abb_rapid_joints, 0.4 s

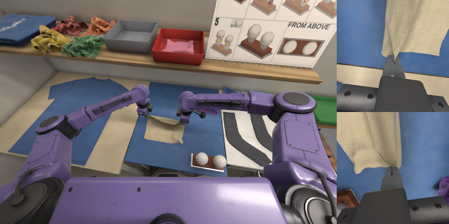R joints 89 35 71 107 -72 -85 19, 442 -92 80, 0 0 -100, 98 -18 0, 2. L joints 63 40 103 101 -76 -108 -7, 485 136 81, 0 0 -100, -98 19 0, 2. Torso joints 753. Base. Head 0 57. Camera 120 0 695, 54 0 -84, 0 -100 0
T_ROB_R: MoveAbsJ [89.3,34.7,71.3,107.3,-71.9,-85.3,18.7], vmax, fine, tool0;
T_ROB_R: g_MoveTo 1.9;
T_ROB_L: MoveAbsJ [63.5,39.6,102.5,100.7,-76.4,-107.9,-7.2], vmax, fine, tool0;
T_ROB_L: g_MoveTo 1.8;
Set_torso [752.5];
Set_base [0.0,0.0,0.0];
Set_head [0.0,57.4];

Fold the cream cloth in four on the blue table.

T_ROB_R: MoveAbsJ [89.4,35.9,69.3,116.1,-75.7,-84.7,26.2], vmax, fine, tool0;
T_ROB_R: g_MoveTo 2.9;
T_ROB_L: MoveAbsJ [61.5,45.7,100.6,111.9,-78.3,-106.5,-1.8], vmax, fine, tool0;
T_ROB_L: g_MoveTo 2.9;
Set_head [0.1,57.4];
